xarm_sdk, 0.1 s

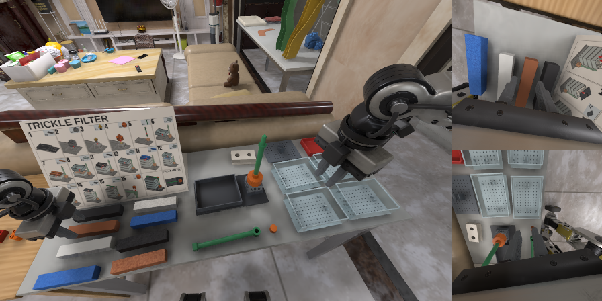R 330 -240 987, 0 1 -100, -93 -38 0, 22. L 292 420 819, 0 0 -100, 99 12 0, 39. Base. Camera 119 -2 1314, 68 -2 -74, -3 -100 0
right.set_servo_cartesian([330.0, -239.7, 987.3, -179.8, 0.3, -67.8])
right.set_gripper_position(169)
left.set_servo_cartesian([292.1, 420.1, 819.5, -179.8, 0.0, 97.0])
left.set_gripper_position(301)
base.move(0.0, 0.0, 0.0)

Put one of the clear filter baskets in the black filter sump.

right.set_servo_cartesian([311.4, -264.1, 945.3, -180.0, -0.2, -72.8])
left.set_servo_cartesian([292.2, 420.1, 819.4, -179.8, -0.1, 97.0])
